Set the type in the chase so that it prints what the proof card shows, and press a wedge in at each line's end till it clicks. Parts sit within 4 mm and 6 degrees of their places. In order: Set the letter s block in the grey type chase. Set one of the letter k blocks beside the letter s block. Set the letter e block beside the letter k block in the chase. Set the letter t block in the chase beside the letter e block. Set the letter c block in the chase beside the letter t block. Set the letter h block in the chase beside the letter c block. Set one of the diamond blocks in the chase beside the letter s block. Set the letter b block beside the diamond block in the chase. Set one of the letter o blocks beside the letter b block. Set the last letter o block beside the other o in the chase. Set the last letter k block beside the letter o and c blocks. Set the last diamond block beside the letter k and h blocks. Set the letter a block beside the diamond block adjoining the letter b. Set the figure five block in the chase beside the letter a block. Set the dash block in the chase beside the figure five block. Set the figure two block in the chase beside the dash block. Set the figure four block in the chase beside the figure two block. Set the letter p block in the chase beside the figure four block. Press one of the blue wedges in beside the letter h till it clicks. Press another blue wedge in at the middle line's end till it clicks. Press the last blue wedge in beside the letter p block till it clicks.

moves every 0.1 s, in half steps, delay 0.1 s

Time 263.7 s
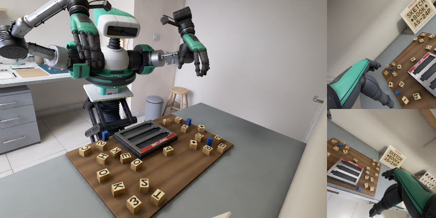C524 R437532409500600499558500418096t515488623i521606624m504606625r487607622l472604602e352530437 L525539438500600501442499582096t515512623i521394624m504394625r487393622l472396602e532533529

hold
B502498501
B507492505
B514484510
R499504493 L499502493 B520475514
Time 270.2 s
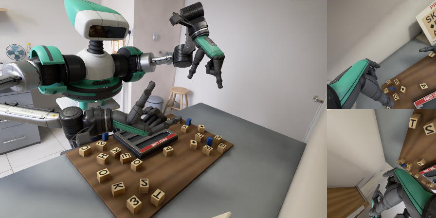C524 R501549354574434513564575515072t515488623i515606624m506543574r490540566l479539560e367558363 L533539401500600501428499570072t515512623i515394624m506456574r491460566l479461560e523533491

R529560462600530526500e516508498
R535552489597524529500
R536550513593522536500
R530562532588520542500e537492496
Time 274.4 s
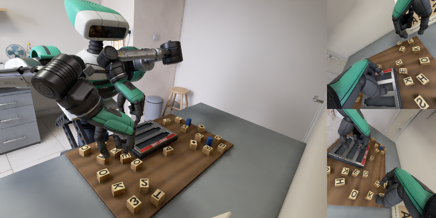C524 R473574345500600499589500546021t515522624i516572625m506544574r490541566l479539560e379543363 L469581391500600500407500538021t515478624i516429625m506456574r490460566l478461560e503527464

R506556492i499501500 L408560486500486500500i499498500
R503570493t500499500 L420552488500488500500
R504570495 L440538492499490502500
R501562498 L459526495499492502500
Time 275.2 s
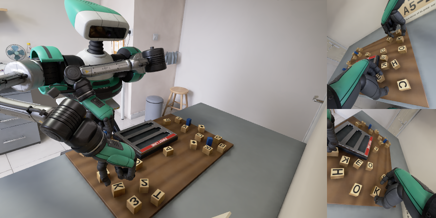C524 R474593343500600499589500546023t515520624i515573625m506544574r490540566l479539560e379551362 L450594389500600500404500527023t515479624i515427625m506457574r490460566l478461560e488535451

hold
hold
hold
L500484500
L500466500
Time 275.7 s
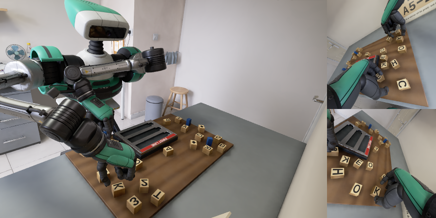C524 R474593343500600499589500546023t515520624i515573625m506544574r490540566l479539560e379550362 L450594389500600500404500527023t515479624i515427625m506457574r490460566l478461560e488535451

L500444500
L499432502e492454514
L499432502e487444516
L500440500e484444517
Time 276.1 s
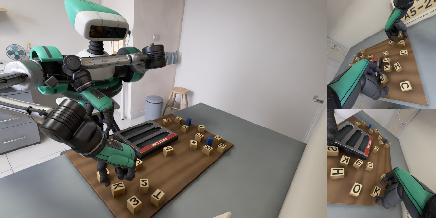C524 R474593343500600499589500546023t515520624i515573625m506544574r490540566l479539560e379550362 L450583389500600500404500527023t515479624i515427625m506457574r490460566l478461560e487527454

L500460500e486458513
L500476500e489470510
hold
hold
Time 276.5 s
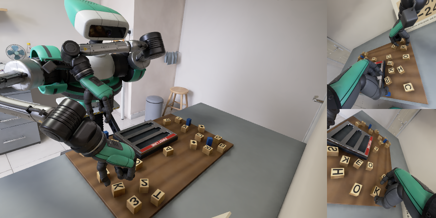C524 R474594343500600499589500546023t515520624i515573625m506544574r490540566l479539560e379550362 L449575389500600500404500527023t515479624i515427625m506457574r490460566l478461560e485521456

hold
L499498502
hold
hold
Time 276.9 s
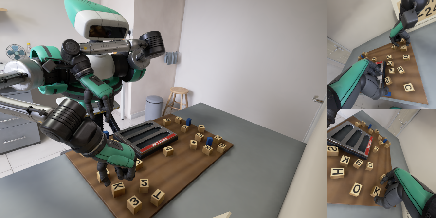C524 R474593343500600499589500546023t515520624i515573625m506544574r490540566l479539560e379550362 L450575389500600500404500527023t515479624i515427625m506457574r490460566l478461560e485521456

L509520504
L521542507
L536564513500498500500
L543572516e543546501
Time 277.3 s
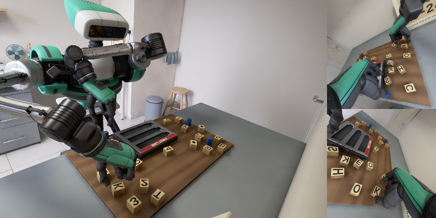C524 R474593343500600499589500546023t515520624i515573625m506544574r490540566l479539560e379550362 L453583390500600500404500527023t515479624i515427625m506457574r490460566l478461560e489523456

L538572514e546558500
L527562509e537566496
L515542506
R500496500 L506520502
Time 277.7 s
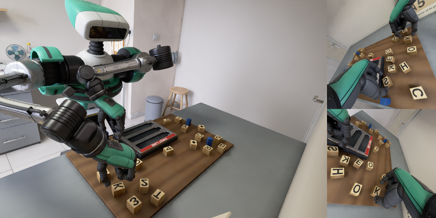C524 R474593343500600499589500546023t515520624i515573625m506544574r490540566l479539560e378550362 L459595392500600500404499527023t515479624i515427625m506457574r490460566l478461560e496535456

L501508503
hold
hold
hold
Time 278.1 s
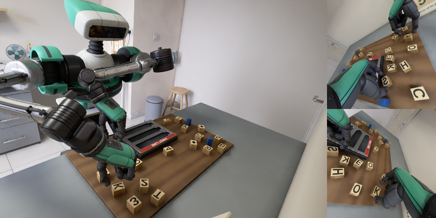C524 R474593343500600499589500546023t515520624i515573625m506544574r490540566l479539560e379550362 L460596392500600500404500527023t515479624i515427625m506457574r490460566l478461560e497535456

L500506500500498500500
L499514502
L499518502
L500516500t500497500i500502500e501522494
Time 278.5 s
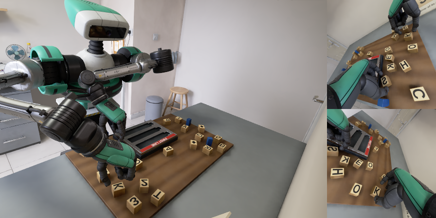C524 R474593343500600499589500546023t515520624i515573625m506544574r490540566l479539560e379550362 L460599392500600500403500526023t515479624i515427625m506457574r490460566l478461560e497536456

L500512500t500495500i500504500
L500508500t500495500
Lt500495500i500504500
Lt500496500i500504500
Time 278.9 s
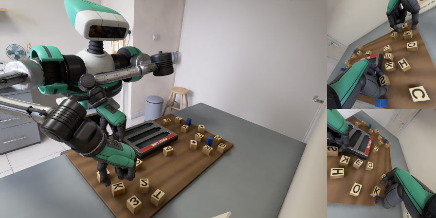C524 R474593343500600499589500546023t515520624i515573625m506544574r490540566l479539560e379550362 L460601392500600500403500526015t515474624i515430625m506457574r490460566l478461560e497539455

L499500502t500496500i500504500
L499498502t500497499
L500488500t500491497i501510497m500500497r500500498l501500498
L503472499t501484495i502516495r500500497
L516454498499508497500i502516495m500500497l501500497
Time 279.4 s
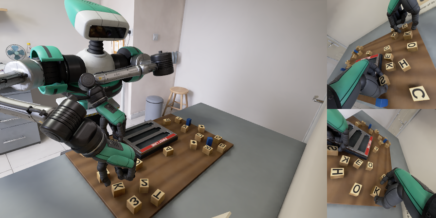C524 R474593343500600499589500546023t515520624i515573625m506544574r490540566l479539560e379550362 L460598392500600500403500526013t515472624i515433625m506456572r490460564l479461558e497538456

L531444498498520495500t501483496m500500497r500500497l501500497
L557450494495534491500m500500497r500500497
L577462492491544490500m500500497r500500497l500500498
L584480493492546488500m500500497r500500497l500500498e561482570
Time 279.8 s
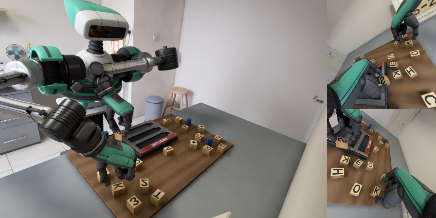C524 R474593343500600499589500546023t515520624i515573625m506544574r490540566l479539560e379550362 L470589391505600497411506545012t515472624i515433625m507456568r490460561l479461555e505533464

L577494492494544489500
L560504493495536491500m500500497r500499497l500499498
L541508496496524494500
L522506499498514495500
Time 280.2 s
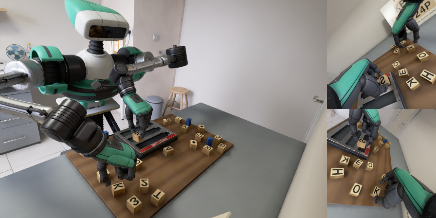C524 R474593343500600499589500546023t515520624i515573625m506544574r490540566l479539560e379550362 L483589389509599491426513566012t515472624i515433625m507456565r491459558l479460553e515533475

L512502498m500499498r499499499l500499499
hold
hold
Lr500499499l500499499
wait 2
R500504500 L499512502499502502500
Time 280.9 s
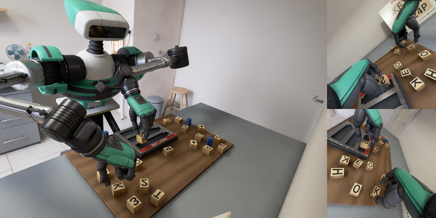C524 R474593343500600499589500546023t515520624i515573625m506544574r490540566l479539560e379550362 L485589389510599491428514568013t515472624i515433625m507455563r490458556l478458551e515533476

R499510497 L499522502
R499516497 L500526500501502503500
R501518498 L500520500
R500520500 L497514503
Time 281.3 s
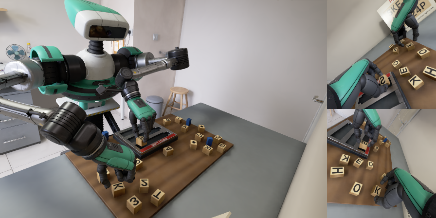C524 R474596342500600499589500546023t515520624i515573625m506544574r490540566l479539560e379551362 L485593389509599491428513569013t515472624i515433625m507455563r490458556l478458551e516535476

R499518502t500503500i500498500 L491508505
R499514502t500505500i500496500 L495504502502500505500
R500510500t500505500i500496500 L500506496509500510500
Rt500505500i500495500 L501508492513500514500e498504495
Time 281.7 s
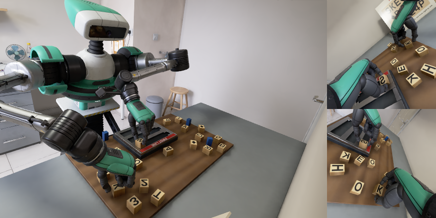C524 R474599342500600499589500546018t515524624i515571625m506543574r490540566l479539560e379552362 L484595389507599492428510569013t515471624i515432625m507455563r490458556l478458551e516537476

Rt500504500i500495500 L502508490513500514500t501489497i502513497r500499500e498504495
Rt500499500i500498500 L502504494509500510500t501496499i501504499
Rt501506499i501494499m500500499r500500499l500500499 L501502498505500504500t501500500i500499500r500501500
Rt501513497i502488497m500500497r500500497l501500497 L500502500t500501500i500498500r500501500
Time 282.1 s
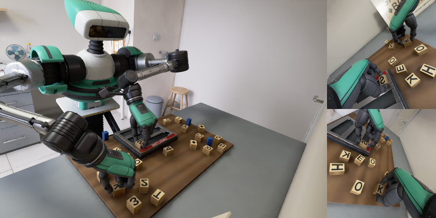C524 R474600342500600499589500546016t515525625i515568626m506543574r490540566l479539560e379552362 L484596388498600500428499569014t515472624i515431625m507455563r490457556l478458551e516537475

Rt501518495i502484495 Lt500501500i500498500
Rm500500497r500500497l501500497 Lt500502500i500498500
Rt501518495i502483495m500500497r500500497l501500497
Rm500500497r500500497 Li500501500
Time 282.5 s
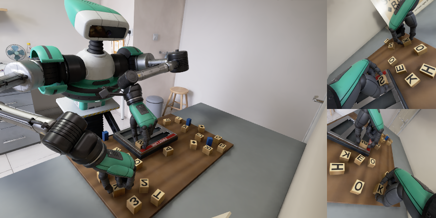C524 R474600342500600499589500546013t515528624i515567625m506543571r490540563l479539557e379552362 L484597388499600500428499569017t515474624i514428625m507455563r490458556l478458551e516537475

Rt502517495m500500497r500500497l500500498 Lt500503500m500501505r500502502l500501501
R499498502501498498500m500500497r500500497l500500498 L501496503500502500500m500500506r500501506l501502505
R503486514501486498500 L513488514500510500500m500500506r500501505l500501504
R507472529499470497500m500500497r500501498l500501498 L529476528500524500500t500503500i500497500m500500503l500501503
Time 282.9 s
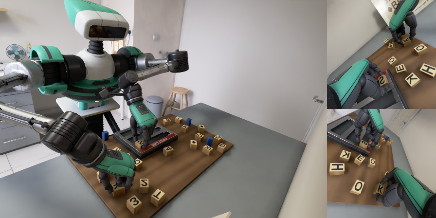C524 R474600342501600500588499547013t515528624i515567625m506544567r491540559l479539554e379552362 L484596389499600500429499570019t514477624i515429625m507456568r490460560l478460554e517537477

R516454553496448498500 L551460548498542499500m500500502r500500502l501502503
R522444570494428498500e559480506 L569452567498558499500m500500502r500500502l501501504e551498629
R526448587494410498500m500501498r499501499l500501499e577478509 L584456582500570500500m500500502r500500502e545510654
R526460596492400499500e587482516 L591466587500576500500t501501500m500500504r500500502e531524655
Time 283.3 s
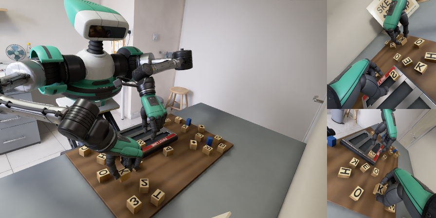C524 R478590353503600497563500578013t515528624i515567625m506544564r491541558l479540552e389549363 L495589399499600500454500589023t514479624i515427625m507456571r490460563l479461558e527537501

R526478601491396501500e595488523 L584480582500572500500m500500502r500500502
R526488601491394501500r500501499l500501499e598488531 L572488570500562500500m500500502r500500502
R525498600490394502500e594488538 L552496551500546500500
R523502597488398502500e593490542 L537500536500532500500
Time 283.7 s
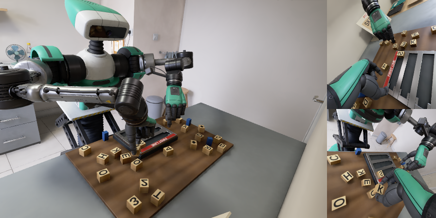C524 R483586373507600494495506600013t515528624i515567625m506545563r490542556l478542551e408547368 L511585414500600500499500600023t515480624i515426625m507456574r490460565l479461559e529543522

R521504587488410502500e578490542 L522500520501518498500
R516506574490422502500e561488539 L510500511503510499500
R511508555492442503500e547486533 L501500503502504501500
R508510536495462502500e533482525
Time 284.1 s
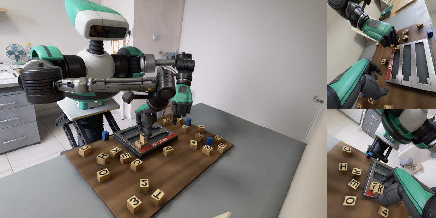C524 R488588390510599491439513578013t515528624i515567625m506545563r490542556l478542551e421544376 L516585418500600500511500599023t515480624i515426625m507456574r490460566l479461559e528545525

R505506519497480501500e513484514
R501502509499490502500e506494507
R498500504500496500500
hold
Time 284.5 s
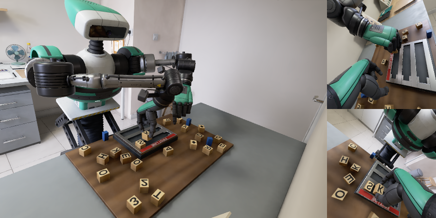C524 R489589393510599491428514568013t515528624i515567625m506545563r490542556l478542551e424543378 L515585418500600500511500599023t515480624i515426625m507456574r490460566l479461559e529545525

hold
R500498500
hold
R501498498499502502500
R501500494497504501500
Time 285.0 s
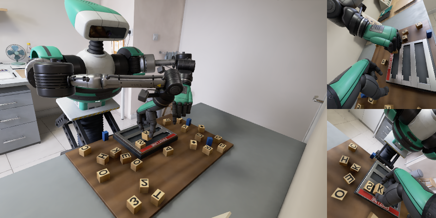C524 R489589393510599491428514568013t515528624i515567625m506545563r490542556l478542551e424542378 L515585418500600500511500599023t515480624i515426625m507456574r490460566l479461559e529545525

R501504492497506501500
R501512494
R499520497
R498522499
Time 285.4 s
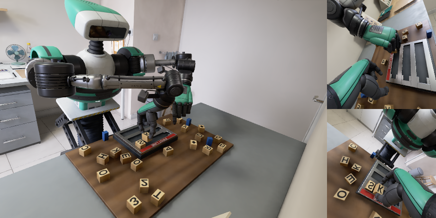C524 R489590392509599489430514570013t515528624i515567625m506545563r490542556l478542551e424544378 L515585418500600500511500599023t515480624i515426625m507456574r490460566l479461559e529545525

R495518502
R493510506
R494506504502500501500
R496506498507500505500
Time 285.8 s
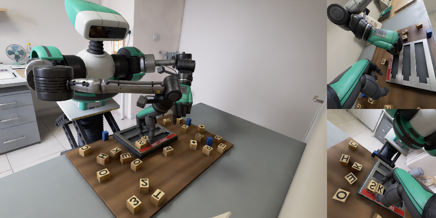C524 R488594393509599489430514570013t515528624i515567625m506545563r490542556l478542551e423545377 L515585418500600500511500599023t515480624i515426625m507456574r490460566l479461559e529545525

R501508494510500511500
R504510491515500515500
R503508493512500514500t501509498i501491498
R502504496t501500500i500499500
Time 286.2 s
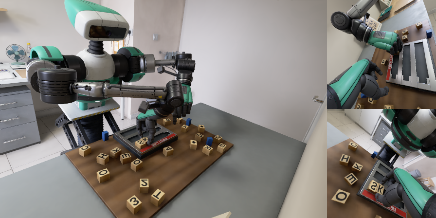C524 R488595392502600498429503571013t515528624i515567625m506545563r490542556l478542551e427548380 L515585418500600500511500599023t515480624i515426625m507456574r490460566l479461559e529545525

R501500498501500503500t500499500i500501500
Rt500498500i500501500
R500500500t500498500i500502500
Rt500498500
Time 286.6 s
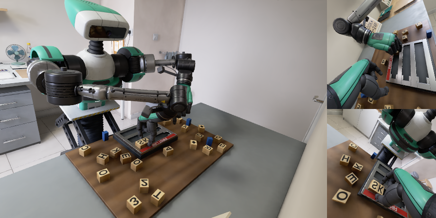C524 R488596391499600499429500571017t515525624i515570625m506545563r490542556l478542551e428548380 L515585418500600500511500599023t515480624i515426625m507456574r490460566l479461559e529545525

Ri501502500
R500498500
R500486500
R499470497500502500500t501497500i500502500m500500502r500499501l500499501e499482502 L498500499
R493452480499510497500i499502500m500499506r500497503e485466494 L489500491500506500500
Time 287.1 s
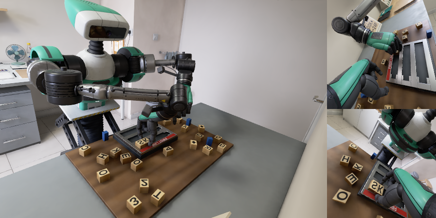C524 R488593391499600499430500571020t515523624i516572625m506545563r490542556l478542551e428547380 L515585418500600500511500599023t515480624i515426625m507456574r490460566l479461559e529545525

R489444454498522495500t500497500r500499506l501498505e476462485 L475500476500516500500
R486448422497540492500m500500506r500499505l501499504e461470474 L458498456500526500500
R486462396496554489500t500499500m500500506l501498504e454482469 L444498439500536500500
R490476380497566488500r500500502l500499504e452492471 L431500427500544500500
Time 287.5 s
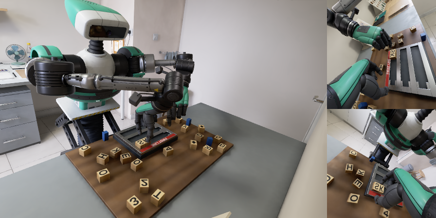C524 R486583377504600496450505586023t515521624i515573625m506544571r490540562l479539556e421541376 L508585410499600500528500596023t515480624i515426625m507456574r490460566l479461559e529544515

R499488380497572486500r500500502l500500504 L426500420500548500500
R509494388499574482500m500500501r500500502 L422500418500550500500
R519500399499574482500r500500502 L422500418498550499500
R532512409500574480500r500500502 L422510418498550499500
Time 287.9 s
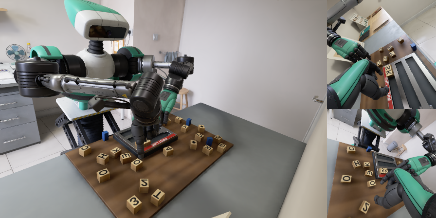C524 R487581354512599492499508600023t515521624i515573625m506543574r490540565l478539559e415542372 L493585394500600501559499581023t515480624i515426625m507456574r490460566l479461559e526546492

R544526423502574479500 L424520419497548501500e454518389
R548542438504566480500 L431532427499544502500e449520402
R546550454503556482500 L441538440500538500500
R540550474502540486500 L455540457498528499500
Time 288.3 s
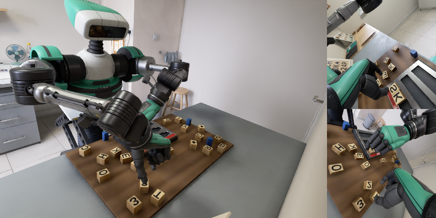C524 R496589340519597487545503589023t515521624i515573625m506543574r490540566l478539560e413547370 L478591379500600501581500559023t515480624i515426625m507456574r490460566l479461559e516550471

R530540485500528489500 L471534470498518499500
R519526495501516494500e493508495 L486522483498510499500
R509514499 L494510493
R504506502499502497500 L498502499
